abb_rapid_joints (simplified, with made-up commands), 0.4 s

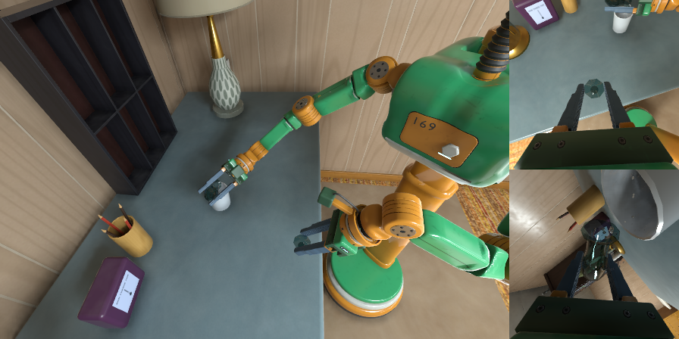R joints 39 46 -61 38 34 31 -12, 565 -356 919, 98 14 -15, -20 65 -73, 41. L joints 56 11 -45 89 -128 83 -5, 459 -45 987, 33 -51 -80, -85 -52 -2, 38. Torso joints 831. Camera 647 114 1490, -33 -60 -73, -81 57 -10
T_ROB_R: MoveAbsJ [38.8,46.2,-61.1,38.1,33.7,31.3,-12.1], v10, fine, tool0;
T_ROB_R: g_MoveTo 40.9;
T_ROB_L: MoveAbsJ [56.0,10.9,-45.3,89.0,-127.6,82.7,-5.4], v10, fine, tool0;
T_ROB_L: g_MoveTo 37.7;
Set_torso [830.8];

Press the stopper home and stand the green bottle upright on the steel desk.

T_ROB_R: MoveAbsJ [39.2,46.1,-61.6,37.3,33.5,31.7,-11.2], v10, fine, tool0;
T_ROB_R: g_MoveTo 31.2;
T_ROB_L: MoveAbsJ [56.0,11.0,-45.3,89.1,-127.6,82.7,-5.3], v10, fine, tool0;
T_ROB_L: g_MoveTo 0.1;
